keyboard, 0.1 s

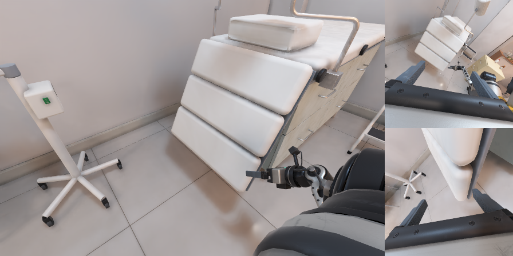R 265 568 442, -51 63 59, 86 36 35, 110. L -299 -16 114, 61 37 70, 79 -29 -54, 110. Camera 1007, 0 62 79, 100 0 0

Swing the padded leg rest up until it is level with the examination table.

R> d3 f14 w6 i1 e2 j1
